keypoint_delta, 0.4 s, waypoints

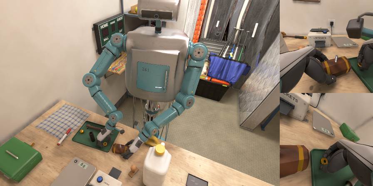R -225 910 564, 1 100 0, -87 1 -49, 23, tips 14 26 125, 21 65 125, 4 64 125. L -89 895 512, -65 74 16, 24 0 97, 52, tips 15 -12 125, 21 -79 126, 4 -79 126. Base. Camera 1829, 0 64 77, 100 -1 0

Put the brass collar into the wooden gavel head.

R499502501483500490514500507t502516496i500492497m500497498 L499500500495500484503500515t501487499i500507499m500503499 B500500500
